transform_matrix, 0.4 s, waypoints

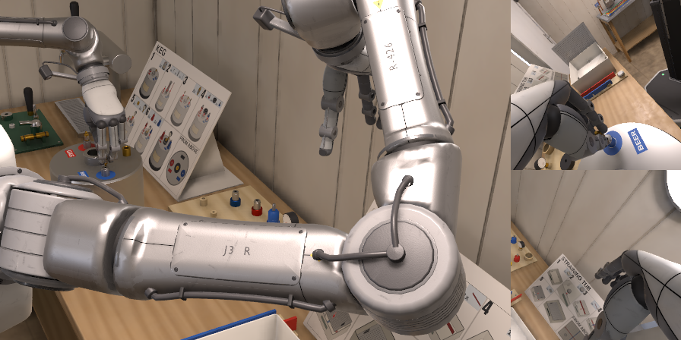R 499 -332 538, 0 0 -100, 100 0 0, 104, tips 9 -10 133, 25 112 135, 7 113 135, -11 113 131. L 543 295 251, 1 -3 -100, 25 97 -3, 1, tips 17 -41 134, 26 -59 136, 7 -58 136, -11 -44 66. Base. Camera -278 -866 980, 65 59 -48, 68 -73 3
right matrix: 0.000 1.000 -0.002 0.499 1.000 0.000 0.001 -0.332 0.001 -0.002 -1.000 0.538; gripper: 0.104; thumb: 0.009 -0.010 0.133; index: 0.025 0.112 0.135; middle: 0.007 0.113 0.135; ring: -0.011 0.113 0.131
left matrix: -0.967 0.254 0.009 0.543 0.254 0.967 -0.032 0.295 -0.016 -0.029 -0.999 0.251; gripper: 0.001; thumb: 0.017 -0.041 0.134; index: 0.026 -0.059 0.136; middle: 0.007 -0.058 0.136; ring: -0.011 -0.044 0.066
base: 0.000 0.000 0.000

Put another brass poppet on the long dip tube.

right matrix: 0.000 1.000 -0.001 0.499 1.000 0.000 0.001 -0.332 0.001 -0.001 -1.000 0.539
left matrix: -0.967 0.254 0.009 0.544 0.254 0.967 -0.032 0.295 -0.016 -0.029 -0.999 0.244; gripper: 0.000; thumb: 0.017 -0.046 0.133; index: 0.025 -0.056 0.134; middle: 0.007 -0.056 0.135
